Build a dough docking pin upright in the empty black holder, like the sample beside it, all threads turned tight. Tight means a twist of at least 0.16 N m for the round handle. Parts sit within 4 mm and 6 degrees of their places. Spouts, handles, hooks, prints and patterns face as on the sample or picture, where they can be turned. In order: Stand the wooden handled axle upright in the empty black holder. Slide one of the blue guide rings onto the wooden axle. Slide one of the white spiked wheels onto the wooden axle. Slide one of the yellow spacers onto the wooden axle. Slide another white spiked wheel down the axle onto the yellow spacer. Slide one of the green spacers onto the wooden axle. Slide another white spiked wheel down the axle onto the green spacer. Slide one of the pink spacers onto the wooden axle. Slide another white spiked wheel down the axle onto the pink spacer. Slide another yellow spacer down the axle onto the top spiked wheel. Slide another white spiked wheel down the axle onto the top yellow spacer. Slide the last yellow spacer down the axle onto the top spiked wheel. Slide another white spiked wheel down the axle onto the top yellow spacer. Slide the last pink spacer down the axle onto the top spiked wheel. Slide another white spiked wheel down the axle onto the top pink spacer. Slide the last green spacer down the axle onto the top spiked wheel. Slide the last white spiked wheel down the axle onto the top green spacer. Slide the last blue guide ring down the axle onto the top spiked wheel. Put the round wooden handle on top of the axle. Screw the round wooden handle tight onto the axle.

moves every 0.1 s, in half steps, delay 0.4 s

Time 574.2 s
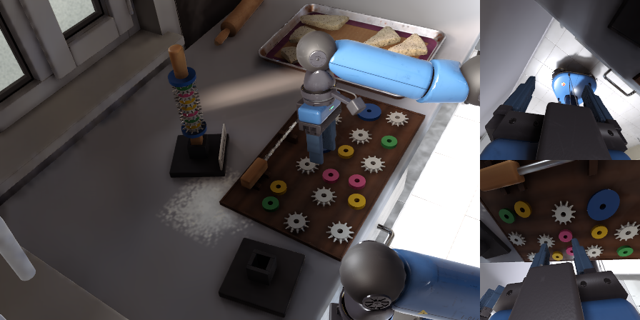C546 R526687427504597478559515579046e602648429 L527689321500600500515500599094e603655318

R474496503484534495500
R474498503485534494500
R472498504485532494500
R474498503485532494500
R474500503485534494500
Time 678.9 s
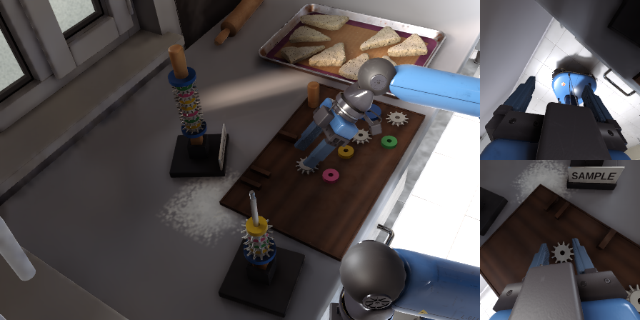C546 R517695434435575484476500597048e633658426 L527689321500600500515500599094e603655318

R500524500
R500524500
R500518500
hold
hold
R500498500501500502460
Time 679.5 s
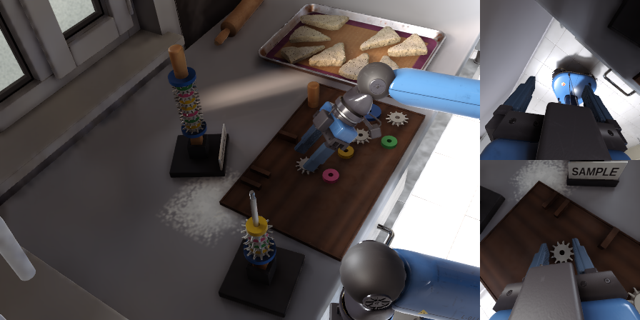C546 R517698433435575484476500597048e633658426 L527689321500600500515500599094e603655318

R500500500500500500460
R502500499500500500460
hold
hold
R500500500500500500466
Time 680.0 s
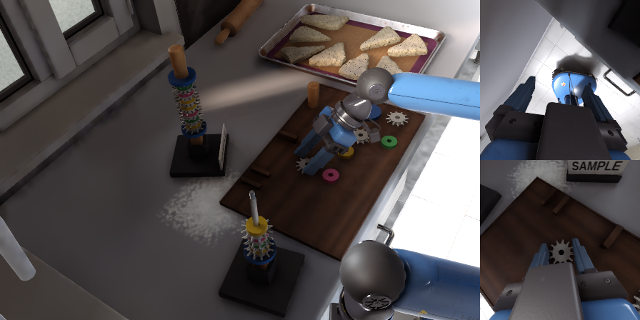C546 R517701434435574484476500597048e633658426 L527689321500600500515500599094e603655318

hold
hold
hold
hold
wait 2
R499472498
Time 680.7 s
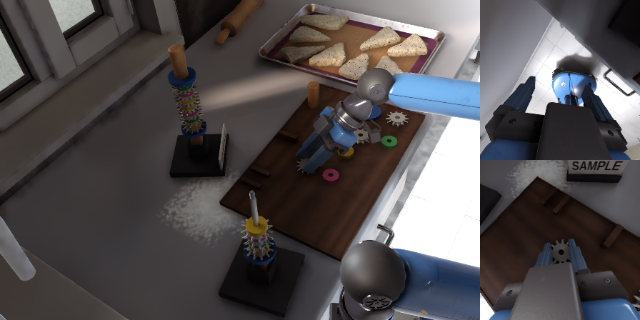C546 R517701433435574484476500597034e633658426 L527689321500600500515500599094e603655318

R496444493
R488428470500496500500
R478420448500494500500
R471420436500494500500
R470424430500494500500
R471424427498492501500
R471424427498492501500
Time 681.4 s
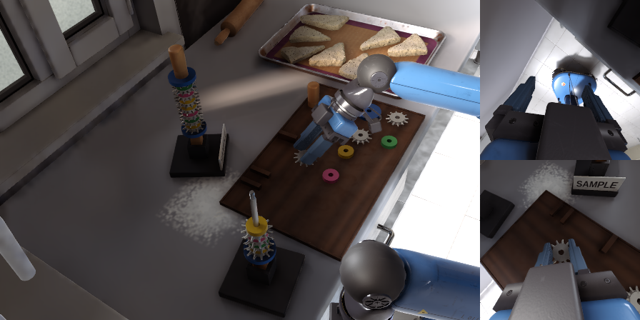C546 R515688429435574483475500597034e632658426 L527689322500600500515500599094e603655318

R469426428500494500500
R469426428500494500500
R471424427500492500500
R471424427500492500500
R469426428499494498500
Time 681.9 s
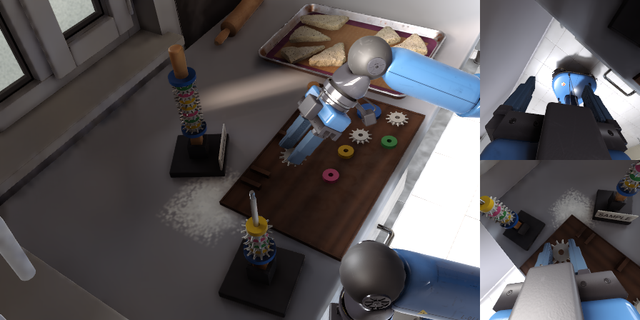C546 R507667409436574479469500595034e620655423 L527689321500600500515500599094e603655318

R469426428499494498500
R469430423498492501500
R468440422
R468466422500496500500
R470490425
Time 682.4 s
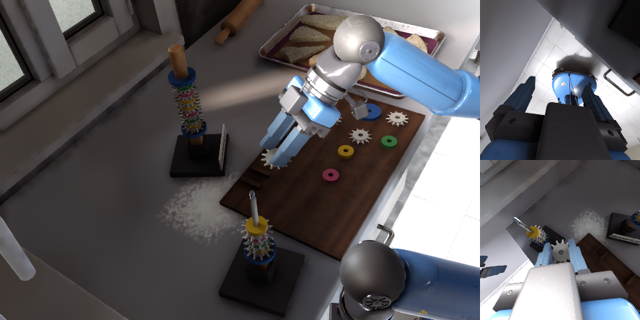C546 R499646389438575475463500593034e602648416 L527689321500600500515500599094e603655318

R479504445
R487506468
R495504487
hold
hold
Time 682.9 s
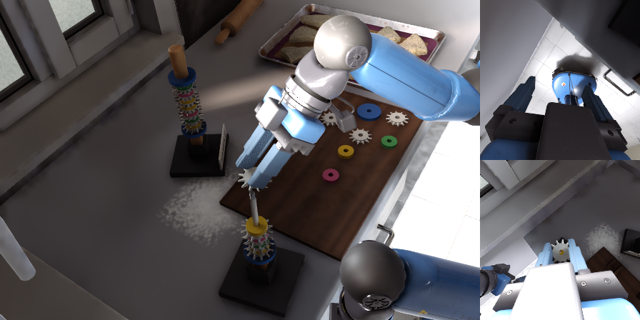C546 R490636368439575473459500591034e589638405 L527689321500600500515500599094e603655318

hold
hold
R500502500
R500506500
R500510500
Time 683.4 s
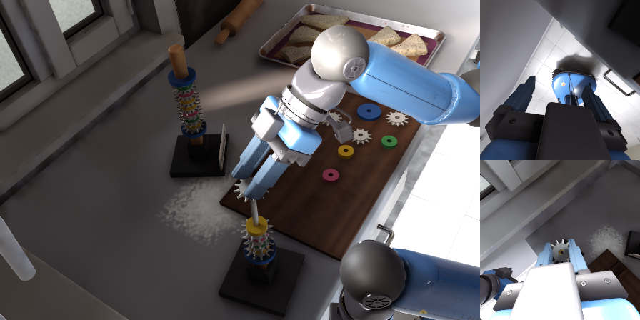C546 R489637365439574473459500591034e588636403 L527689322500600500515500599094e603655318

R500510500
R500508500
R501508502
R501508502
R502508499
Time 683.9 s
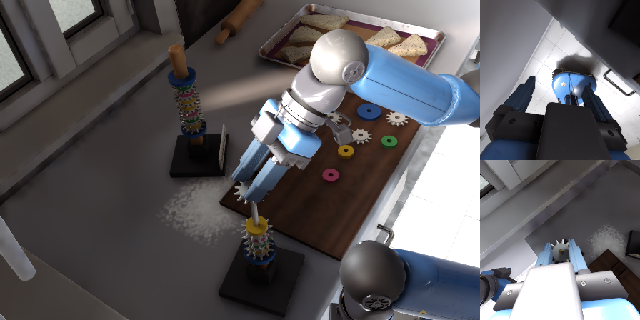C546 R489639365439574473459500591034e589637403 L527689321500600500515500599094e603655318

R502510499
R500510500
R500508500
R500508500
hold
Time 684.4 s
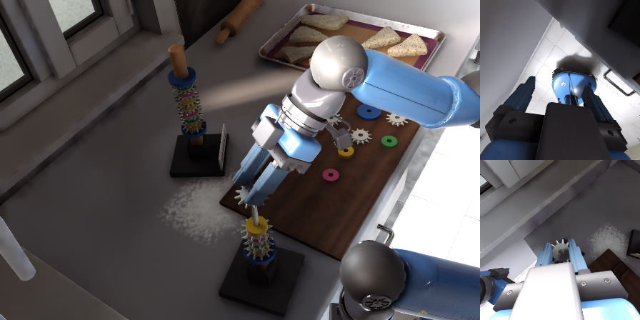C546 R489641365439574473459500591034e590638404 L527689321500600500515500599094e603655318

hold
hold
R503516501
R502536499
R500550500
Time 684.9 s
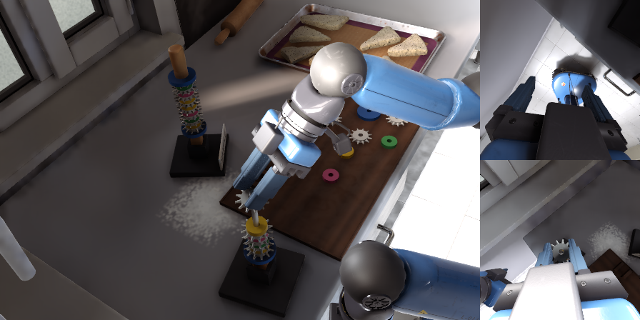C546 R489644365439574473459500591034e591638404 L527689321500600500515500599094e603655318

R501554502
R501544502
R502532499
R502520499
R500512500500500500514
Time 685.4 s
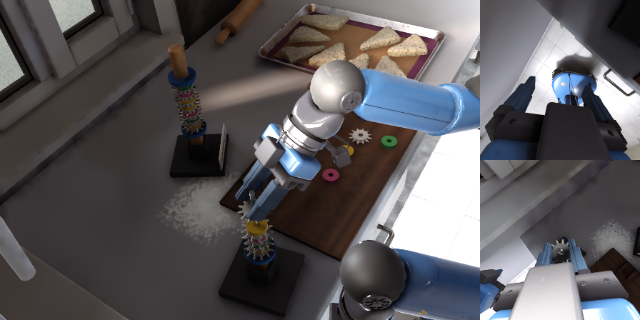C546 R489652365439575473459500591034e593640405 L527689321500600500515500599094e603655318

R500506500
hold
hold
hold
hold
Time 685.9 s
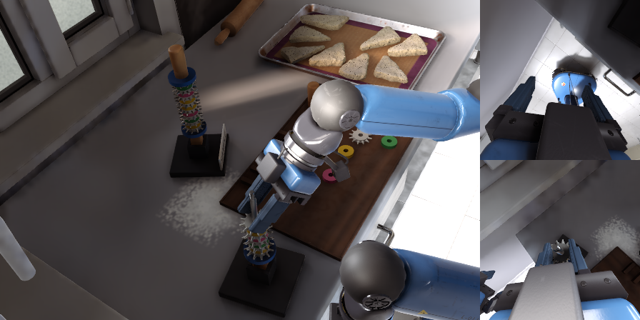C546 R489659365439574473459500591034e596642406 L527689321500600500515500599094e603655318

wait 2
R516484507
R535472517
R556482535
R570500553
R566520566
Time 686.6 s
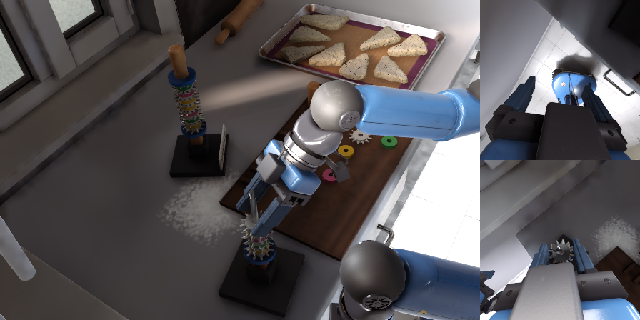C546 R489659365439575473459500591048e596642406 L527689321500600500515500599094e603655318

R556532576
R549538580
R545540580
R545540580
R546540582
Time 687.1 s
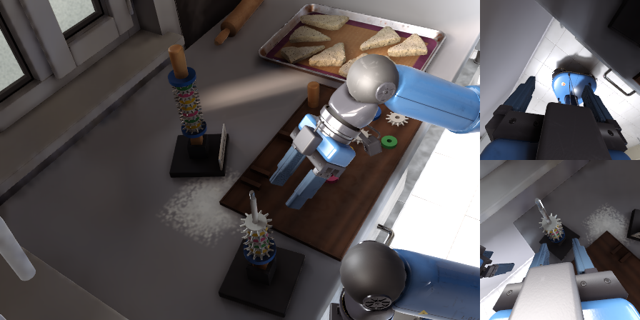C546 R505658379439574473459500591048e608650412 L527689321500600500515500599094e603655318

R546538582
R546538579
R546540579
R545540580
R545540580
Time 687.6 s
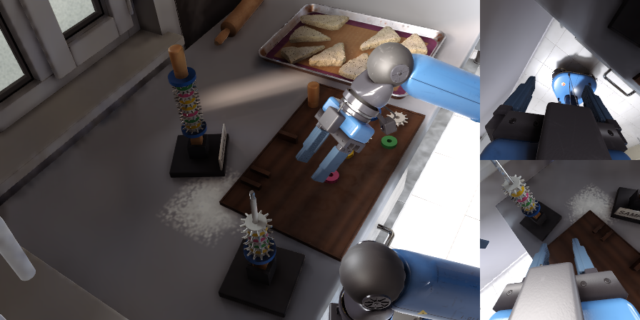C546 R518669401439574472459501591048e625657421 L527689321500600500515500599094e603655318

R546540579
R546542579
R543544577
R534548561
R524554544
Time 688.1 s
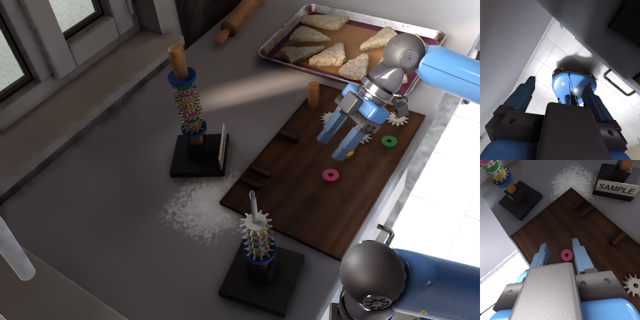C546 R531680424439574472459501591048e640659424 L527689321500600500515500599094e603655318

R514544524
R508528510
R501514502
hold
hold
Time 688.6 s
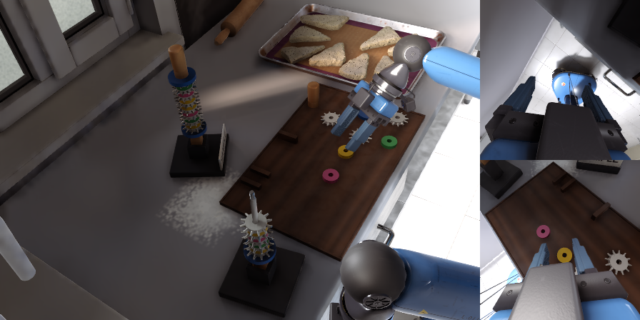C546 R540694441439574472459501591048e647659422 L527689322500600500515500599094e603655318

hold
R500510500
R500522500
R502522499
R502516499
R500508500
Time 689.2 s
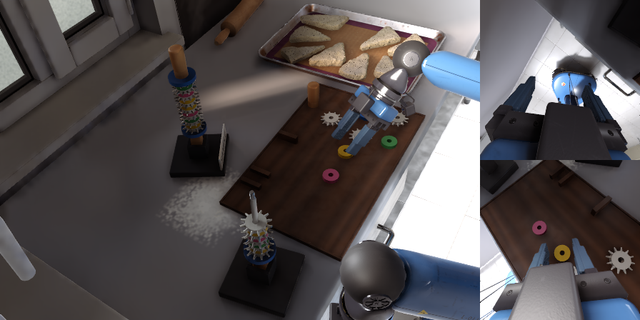C546 R540696441439574473459500591048e647659422 L527689321500600500515500599094e603655318

hold
hold
R500500500500500500460
R500500500500500500460
R500498500500500500460
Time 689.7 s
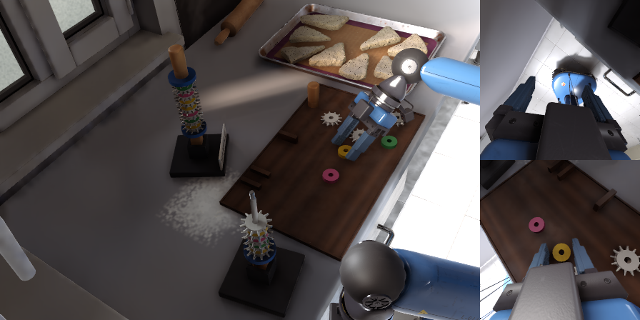C546 R540701441439574473459500591048e648659422 L527689321500600500515500599094e603655318

hold
hold
R502500499500500500464
hold
hold
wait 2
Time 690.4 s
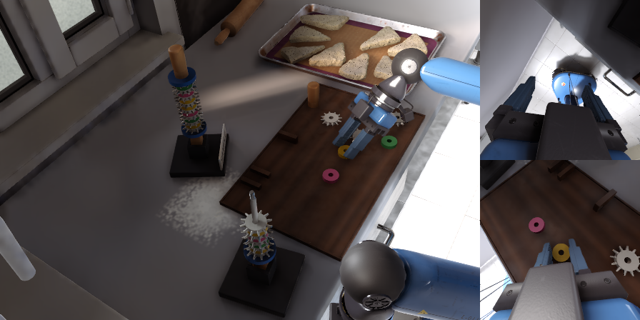C546 R540701441439574473459500591035e648659422 L527689321500600500515500599094e603655318

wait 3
R500502500
hold
hold
R499476498
R493448492
R479430470
R464426447
R453428432
R450432427
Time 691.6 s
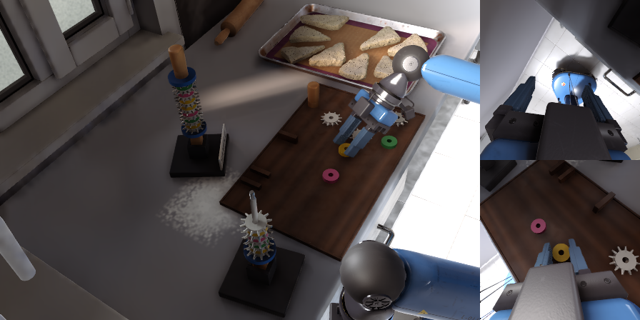C546 R540697441439574473460500591035e648659422 L527689322500600500515500599094e603655318

R449436425
R449436425
R450436427
R450436427
R450436427
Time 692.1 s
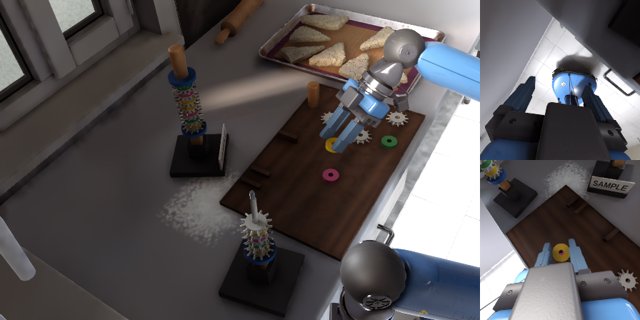C546 R529678425439575473460500591035e641659424 L527689321500600500515500599094e603655318

R450436427
R450436427
R450436427
R450436427
R450436427
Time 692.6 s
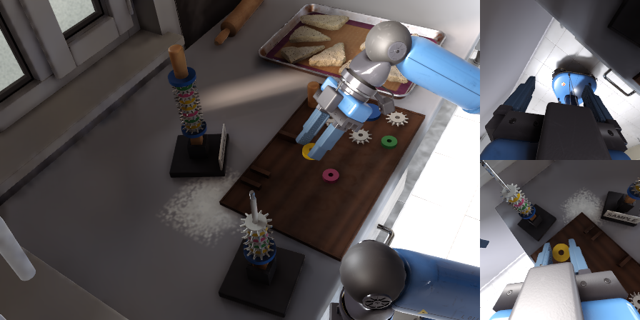C546 R515660404439575473460500591035e623656423 L527689322500600500515500599094e603655318

R449438425
R451444424
R451464424
R452486430
R466500450
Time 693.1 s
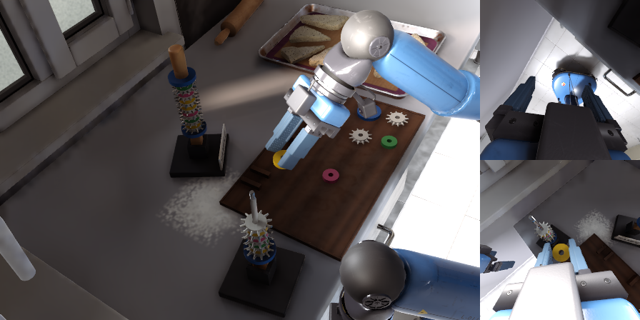C546 R501643383439575473459500591035e602647414 L527689322500600500515500599094e603655318

R483506473
R494504490
hold
R501500502
hold
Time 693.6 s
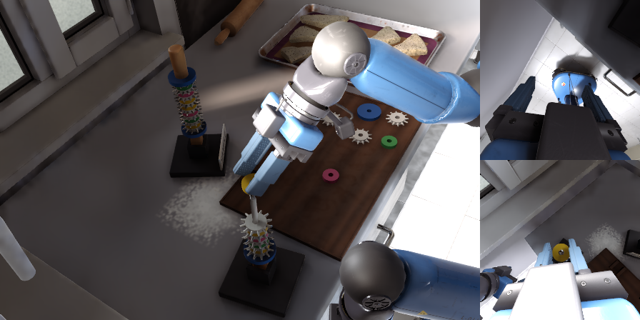C546 R489637366439575473459500591035e589637404 L527689321500600500515500599094e603655318

hold
R500504500
R500508500
R501508502
R501508502
R500508500
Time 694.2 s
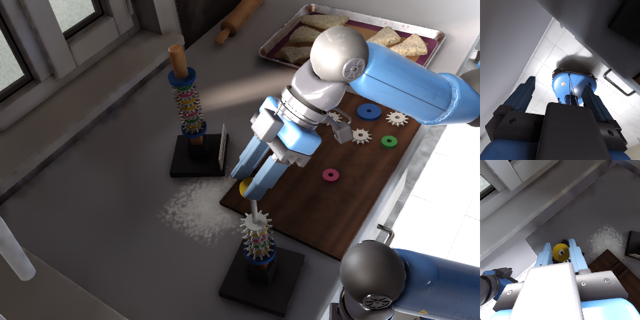C546 R489638365439574473459500591035e588636403 L527689321500600500515500599094e603655318

R500510500
R502510499
R502508499
R500508500
R500510500
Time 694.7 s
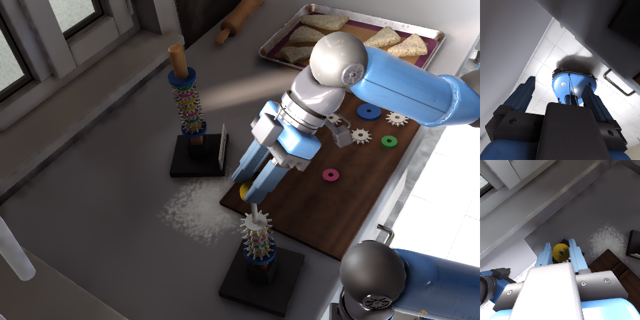C546 R489640365439574473459500591035e589637404 L527689322500600500515500599094e603655318

R500510500
R500508500
hold
hold
hold
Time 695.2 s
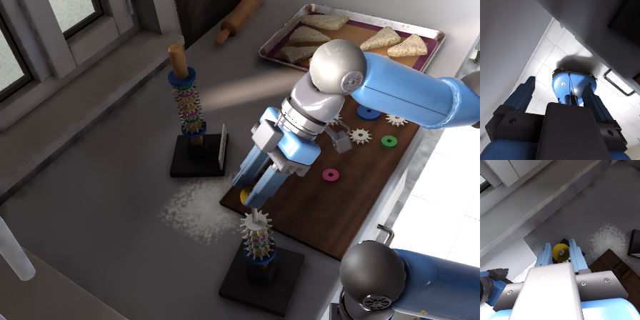C546 R489643365439574473459500591035e590638404 L527689321500600500515500599094e603655318

R502524499
R503548501
R501552502
R500546500
R500534500
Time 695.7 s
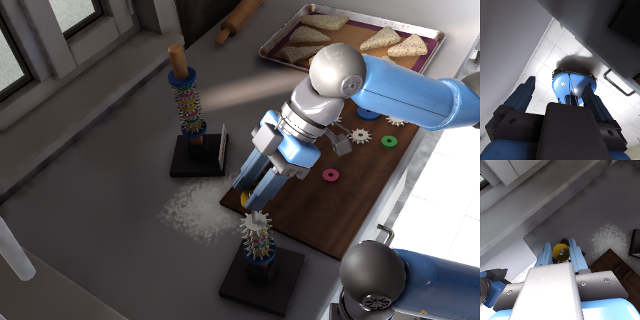C546 R488644365439574473459500591035e591638404 L527689321500600500515500599094e603655318

R502520499500500500513
R500508500
R500502500
hold
hold
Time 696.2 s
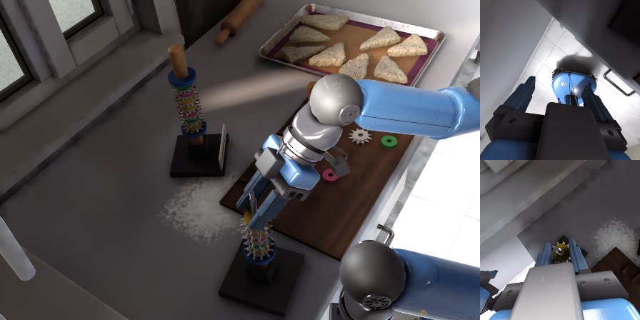C546 R489657365439574473459500591035e595642405 L527689321500600500515500599094e603655318

hold
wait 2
R517482506
R537470518
R557482537
R571502554500502500500
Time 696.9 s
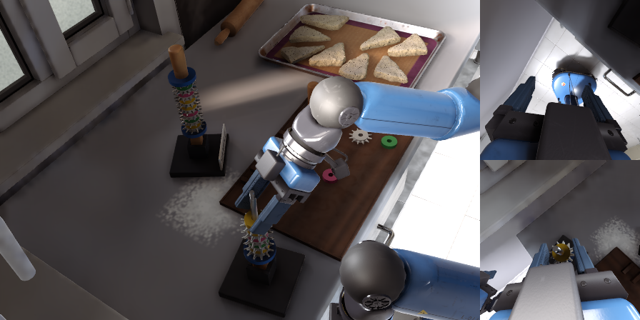C546 R489657365439575473459500591048e595642406 L527689321500600500515500599094e603655318

R570518569
R561530581
R554536585500502500500
R551536584
R550536582
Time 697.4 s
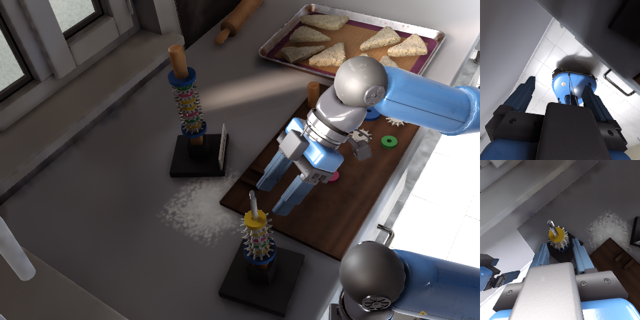C546 R500654373439574473460500592048e603648410 L527689321500600500515500599094e603655318

R550536582502502499500
R551536584
R551536584500502500500
R550536582
R550536582500502500500
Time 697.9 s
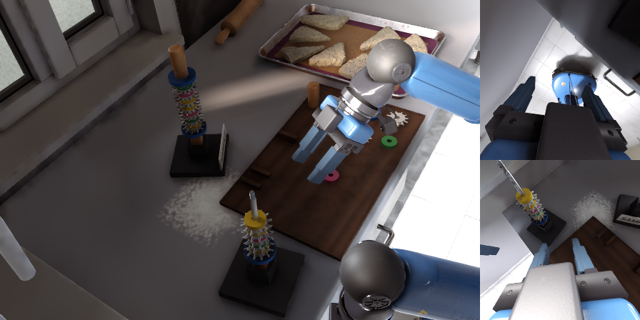C546 R516663396438574473461501592048e622656420 L527689322500600500515500599094e603655318

R551536584
R550536582502502499500
R552536581502504499500
R552538581
R550538582500502500500
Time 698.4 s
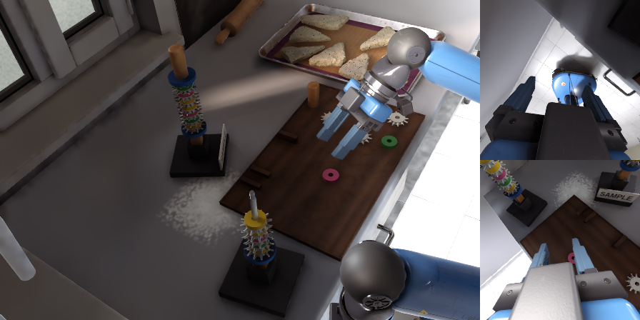C546 R530673419438574474462501593048e640659424 L527689322500600500515500599094e603655318

R547540581
R540548567502502499500
R529552548
R516544525
R508530510
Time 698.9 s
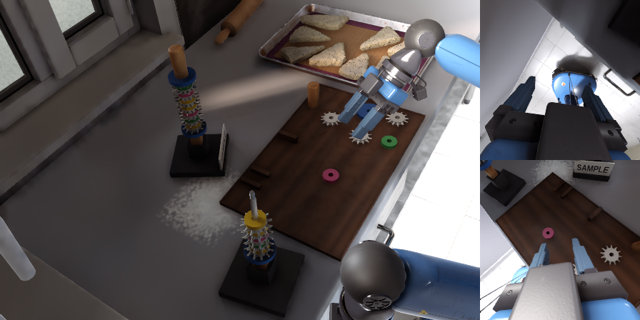C546 R544683442437574476464500593048e650659421 L527689321500600500515500599094e603655318

R502514503
R500504500
hold
hold
R500512500
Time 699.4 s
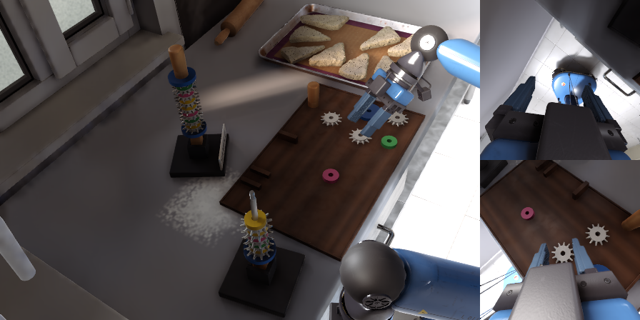C546 R551695453437574476465500594048e651659419 L527689322500600500515500599094e603655318

R500524500
R500522500
R500516500
hold
R500502500
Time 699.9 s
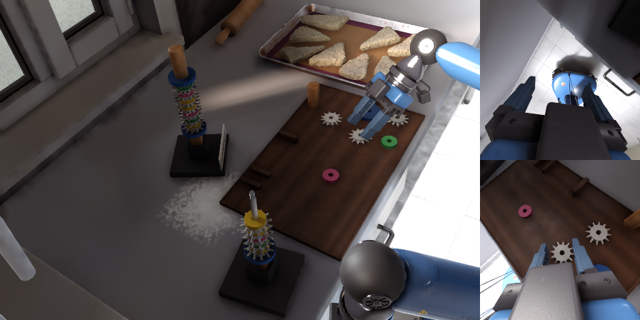C546 R551698453438575477465500594048e651659419 L527689321500600500515500599094e603655318

hold
R500500500500500500460
R500498500500500500460
R500498500500500500460
hold
R500500500500500500461
hold
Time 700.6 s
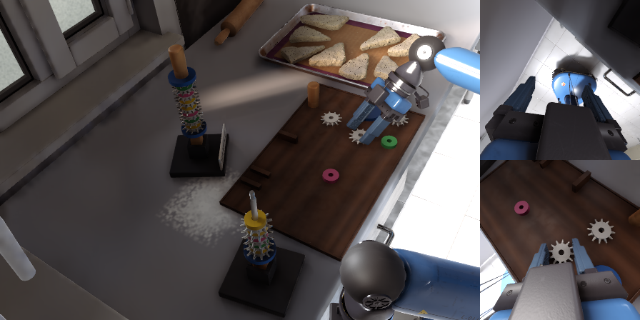C546 R551701453438575477465500594048e651659419 L527689321500600500515500599094e603655318

hold
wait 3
R499476498
R496452493
R481438474
R467434452
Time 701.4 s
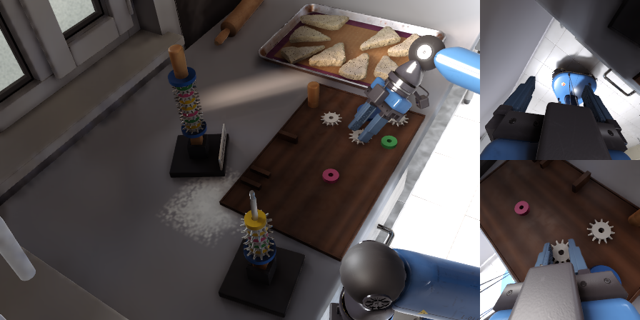C546 R551701453438575477465500594034e651659419 L527689321500600500515500599094e603655318

R455438436498498501500
R450444430
R450446430
R450446430500498500500
R451446429
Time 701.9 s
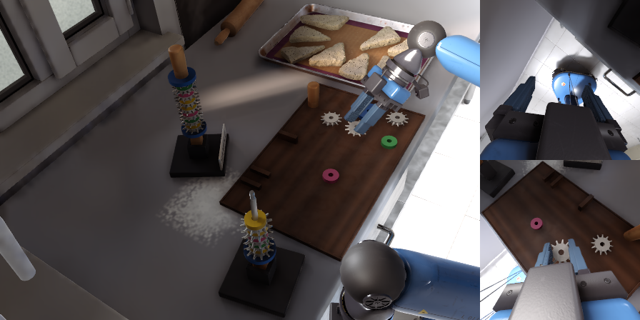C546 R545687446438575477465500594034e650659420 L527689322500600500515500599094e603655318

R451446429498498501500
R450448430498496501500
R450448430
R451446429500498500500
R451446429
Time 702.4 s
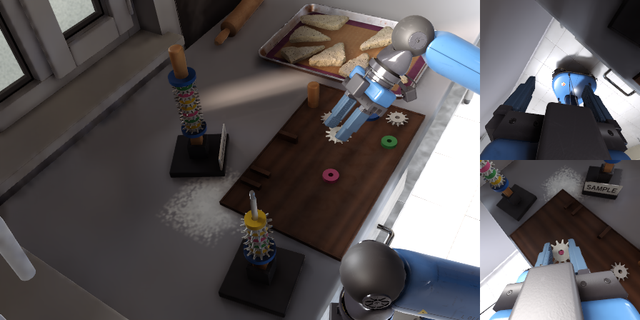C546 R531672426438575476464500593034e641659424 L527689322500600500515500599094e603655318

R450446427500498500500
R450446430
R450446430
R451448429498498501500
R451446429
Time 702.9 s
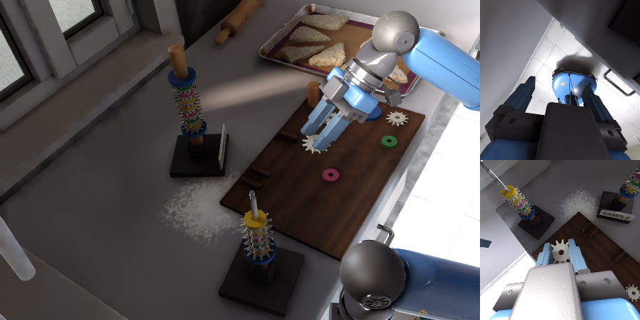C546 R517657406438575475462500593034e623656423 L527689322500600500515500599094e603655318

R451448431500498500500
R449454428
R449462425501498502500
R452480430
R457496439
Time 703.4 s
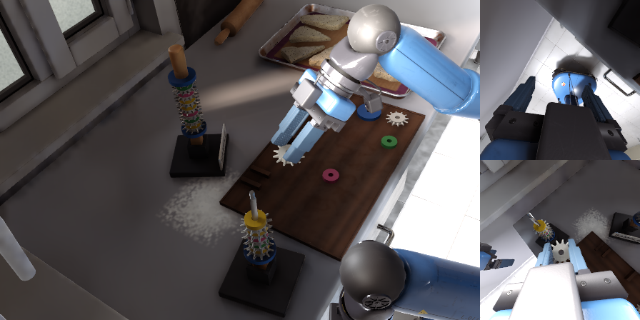C546 R503642386439574474461501592034e603648415 L527689321500600500515500599094e603655318

R470506457
R485508476
R495504491
hold
R501500502
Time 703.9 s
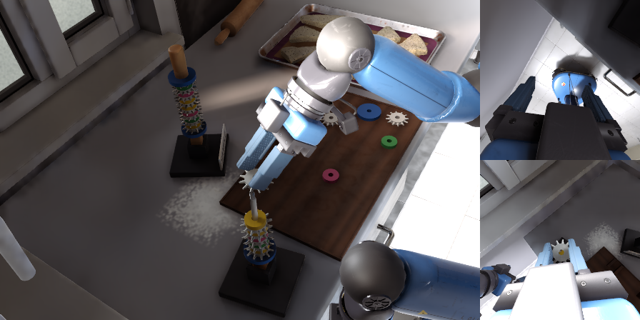C546 R490636367439575473460500592034e589638405 L527689321500600500515500599094e603655318

hold
hold
hold
R500502500
R500504500
R500508500
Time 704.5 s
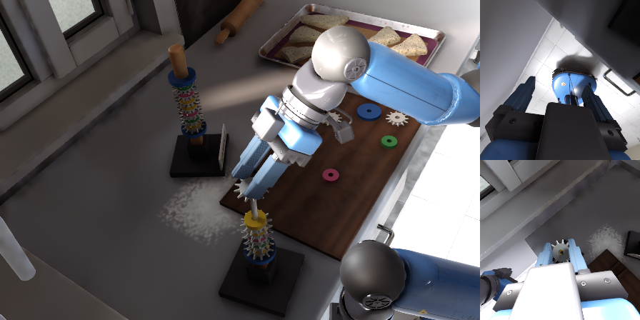C546 R489637365439574473460500592034e589637403 L527689321500600500515500599094e603655318

R500508500
R500508500
R500508500
R501510502
R503510501
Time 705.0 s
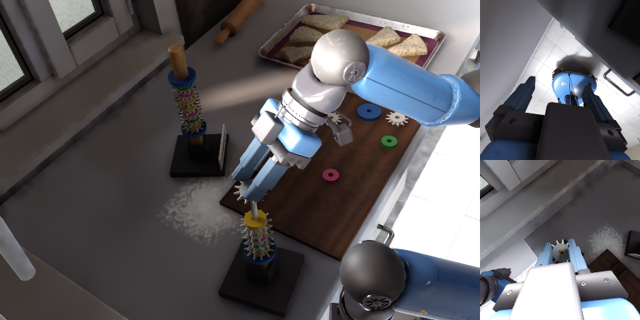C546 R489639365439574473460500592034e589637403 L527689321500600500515500599094e603655318

R502508499
R500508500
R500510500
R500510500
R500506500
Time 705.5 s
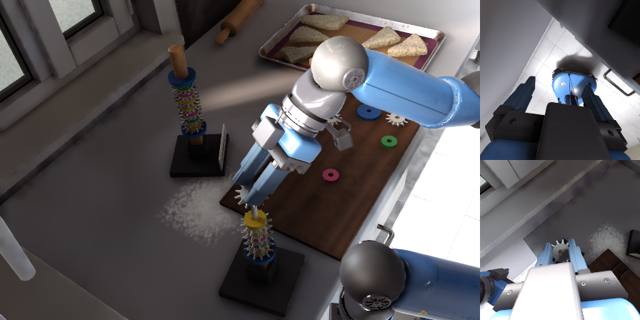C546 R489641365439574473460500592034e590638404 L527689321500600500515500599094e603655318

hold
hold
hold
hold
hold
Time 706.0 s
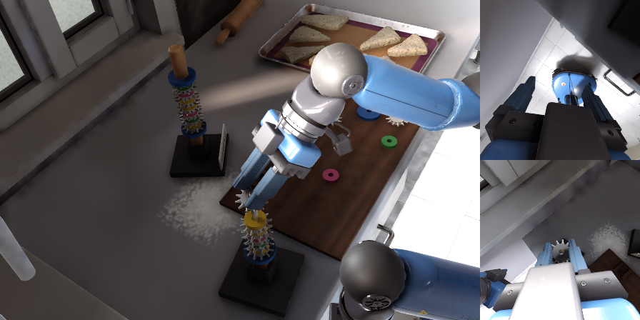C546 R489643365439574473460500592034e591638404 L527689321500600500515500599094e603655318

hold
R501498502
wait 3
R502520499
R502540499
R500544500
R500540500
R502528499
R502516499500500500514
hold
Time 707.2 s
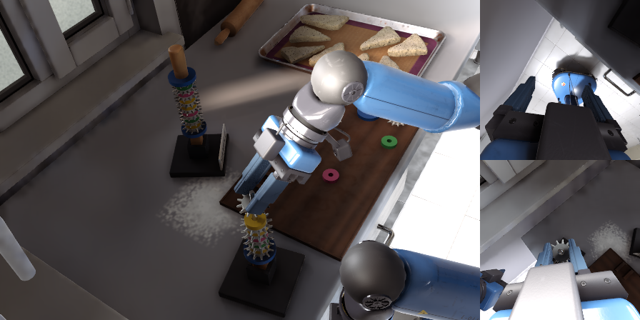C546 R489648365439574473460500592034e592640404 L527689321500600500515500599094e603655318

hold
hold
R500500500
hold
hold
